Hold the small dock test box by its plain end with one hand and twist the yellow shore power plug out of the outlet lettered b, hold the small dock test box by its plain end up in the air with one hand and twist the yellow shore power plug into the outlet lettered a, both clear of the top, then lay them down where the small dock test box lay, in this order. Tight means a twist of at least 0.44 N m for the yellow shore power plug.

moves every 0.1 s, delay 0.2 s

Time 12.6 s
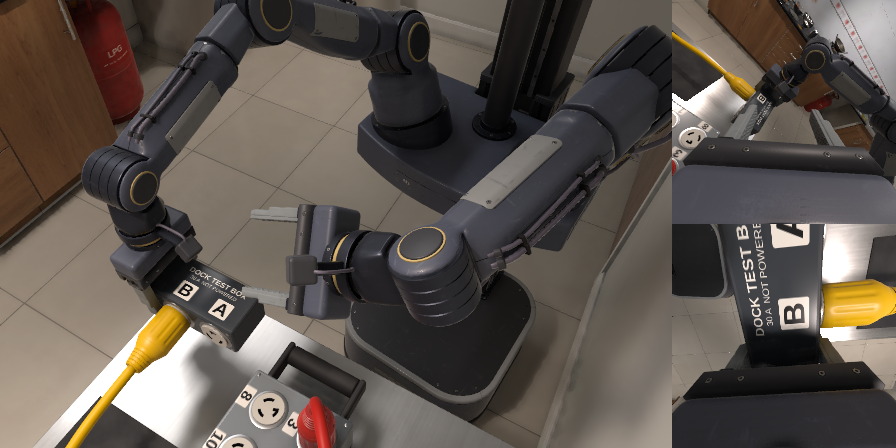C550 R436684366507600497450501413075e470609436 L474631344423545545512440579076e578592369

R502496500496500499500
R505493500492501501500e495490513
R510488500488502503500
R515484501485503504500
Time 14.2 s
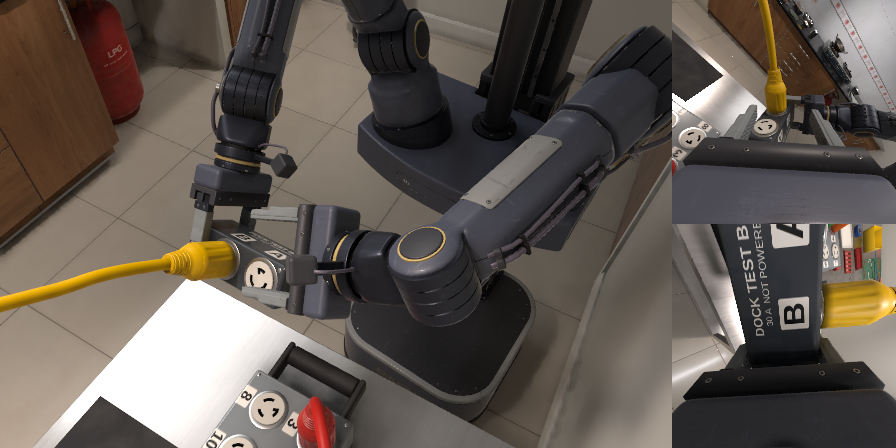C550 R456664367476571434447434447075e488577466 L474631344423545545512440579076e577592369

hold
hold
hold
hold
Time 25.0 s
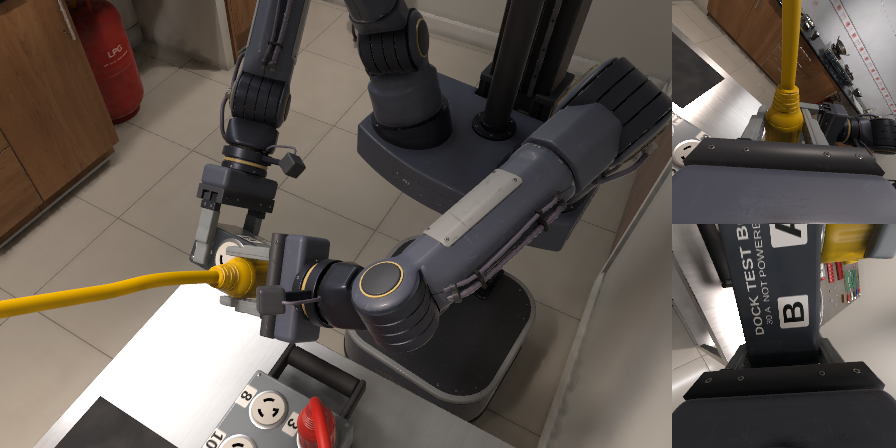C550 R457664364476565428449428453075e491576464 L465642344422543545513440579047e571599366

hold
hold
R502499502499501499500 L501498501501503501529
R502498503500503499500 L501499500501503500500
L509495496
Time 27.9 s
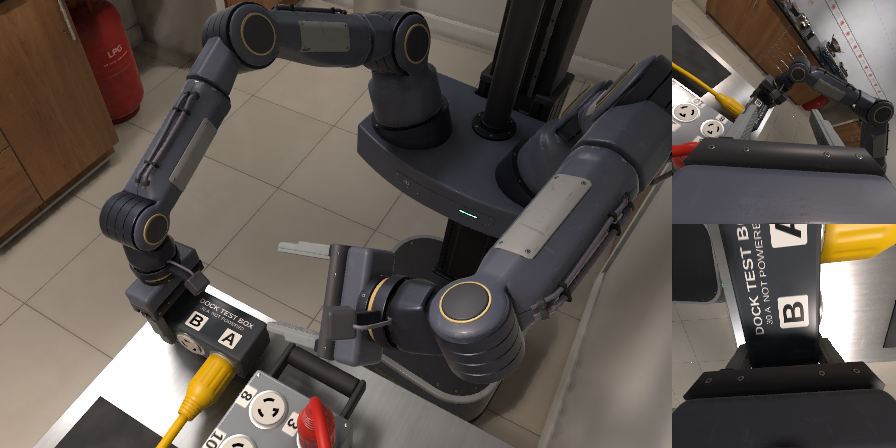C550 R436705366510599494451500413075e463619436 L482633334423542548515439578076e580596363

hold
hold
R501500500500500500527
hold
hold
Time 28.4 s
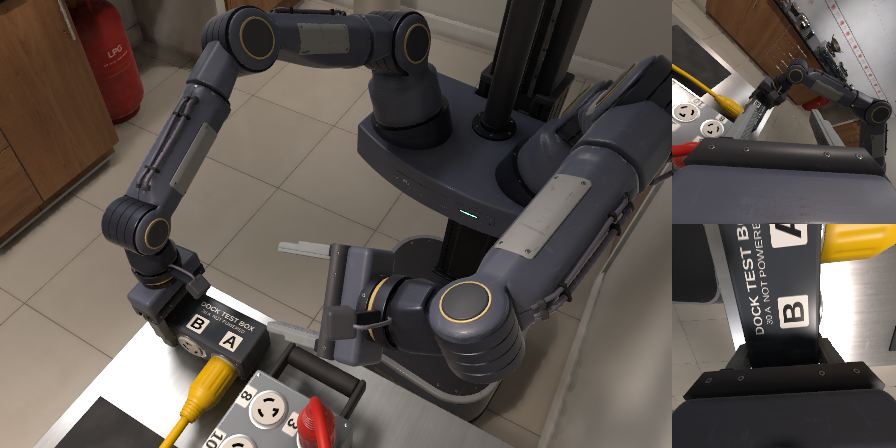C550 R436707366510599494451500413075e463620435 L482633334423542548515439578076e580596363

hold
hold
hold
hold
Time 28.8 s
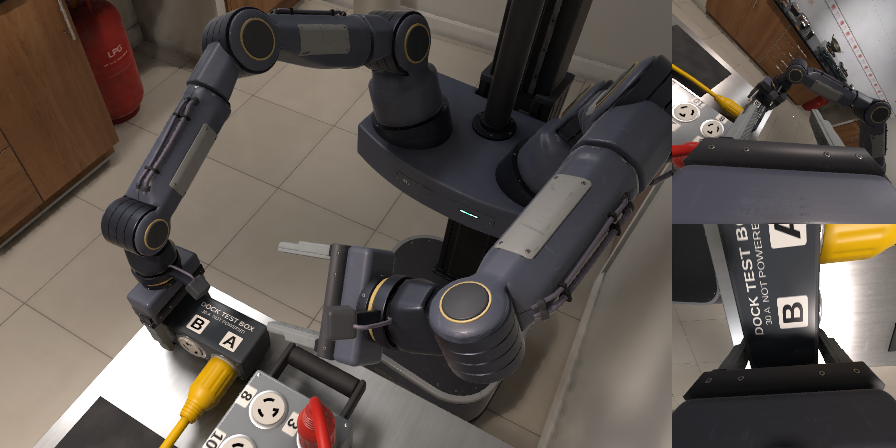C550 R436707366511599494451500413095e463621435 L482633334423542548515439578076e580597363

hold
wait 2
R501494501
R500486502
R498476502
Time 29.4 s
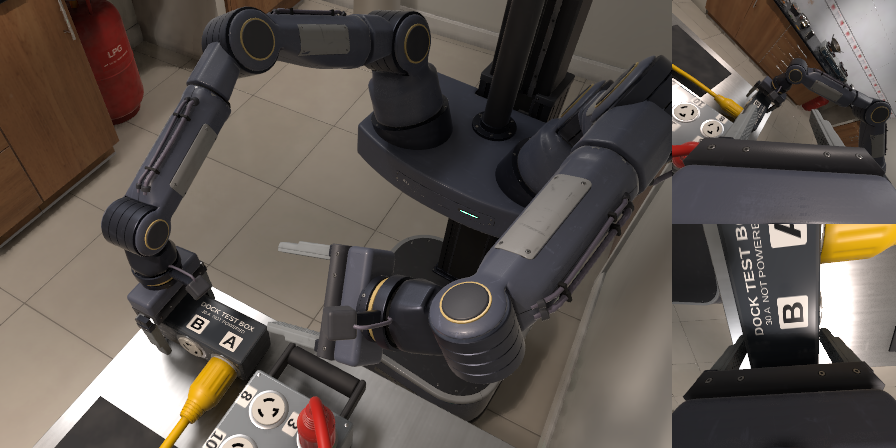C550 R436707366511599494451500413102e463621435 L482633334423542548515439578076e580597363

R497467503
R497460503e501489506
R496453504
R496456504
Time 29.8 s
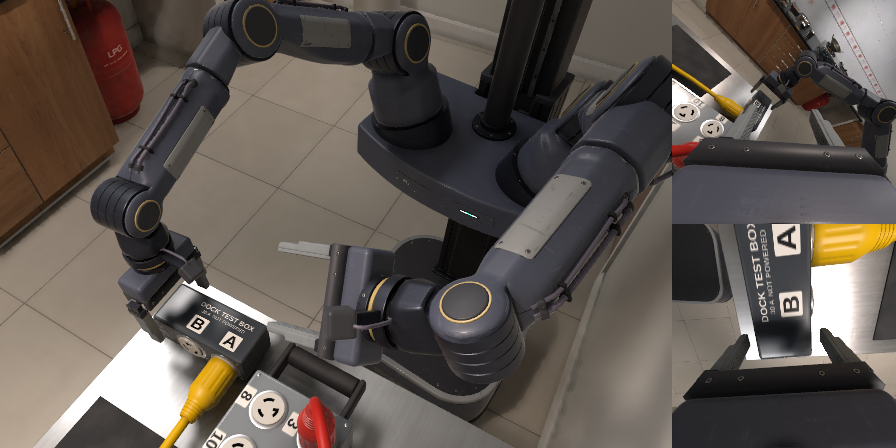C550 R435696366510599494451500413102e464617437 L482633334423542548515439578076e580596363

R498465503
R499479502
R500491501
hold
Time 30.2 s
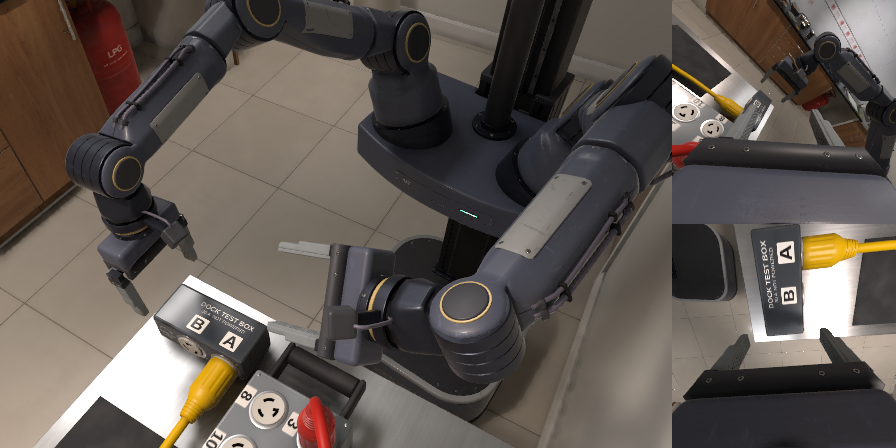C550 R434680367510599494451500413102e465611439 L482633334423542548515439578076e580596363

hold
hold
hold
hold
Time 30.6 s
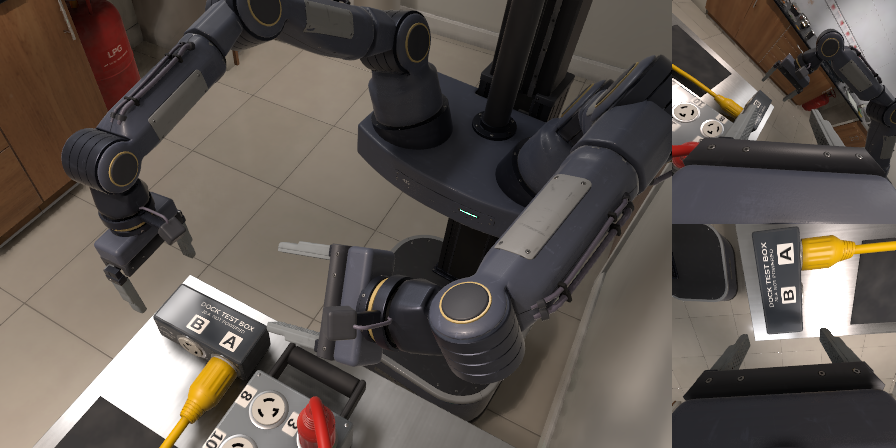C550 R434679367510599494451500413102e466610439 L482633334423542548515439578076e580596363

hold
hold
hold
hold
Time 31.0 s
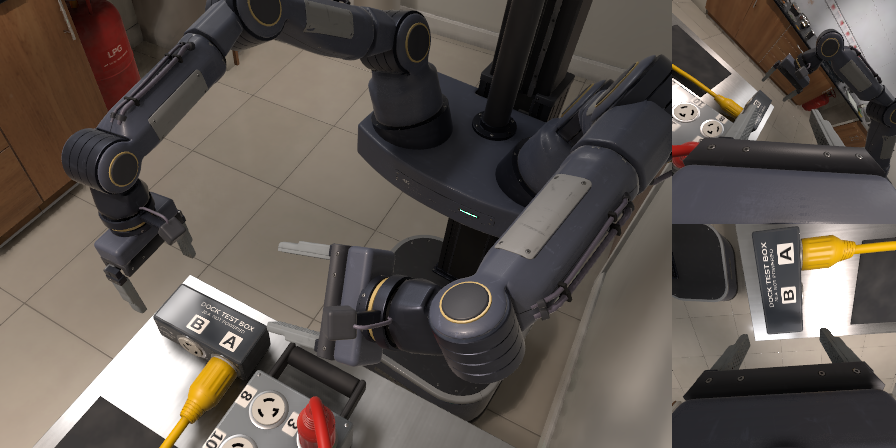C550 R434679367510599494451500413102e466610439 L482633334423542548515439578076e580596363

done
